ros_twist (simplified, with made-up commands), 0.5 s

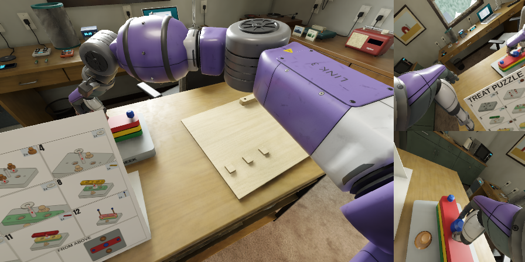R 629 57 118, 0 -1 -100, 65 76 -1, 16, tips 15 26 124, 17 69 125, 6 45 63, -10 42 56. L 453 398 348, 0 0 -100, -100 0 0, 96, tips 15 12 123, 21 -106 124, 4 -106 125, -13 -107 122. Base. Head -27 45. Camera 178 -37 440, 62 -32 -71, -46 -89 0

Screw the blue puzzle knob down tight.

right_twist: {linear: {x: -0.001, y: 0.000, z: 0.001}, angular: {x: 0.00, y: -0.01, z: -1.41}}
right_gripper: {position: 0.000}
right_thumb: {thumb_x: 0.003, thumb_y: -0.001, thumb_z: -0.002}
right_index: {index_x: 0.000, index_y: 0.000, index_z: 0.000}
right_middle: {middle_x: 0.000, middle_y: 0.000, middle_z: -0.002}
right_ring: {ring_x: 0.000, ring_y: 0.002, ring_z: 0.000}
left_twist: {linear: {x: 0.000, y: 0.000, z: 0.000}, angular: {x: 0.00, y: 0.00, z: 0.00}}
left_gripper: {position: 0.096}
left_thumb: {thumb_x: 0.000, thumb_y: 0.000, thumb_z: 0.000}
left_index: {index_x: 0.000, index_y: 0.000, index_z: 0.000}
left_middle: {middle_x: 0.000, middle_y: 0.000, middle_z: 0.000}
left_ring: {ring_x: 0.000, ring_y: 0.000, ring_z: 0.000}
cmd_vel: {linear: {x: 0.000, y: 0.000}, angular: {z: 0.000}}
head: {pan: 0.00, tilt: 0.00}
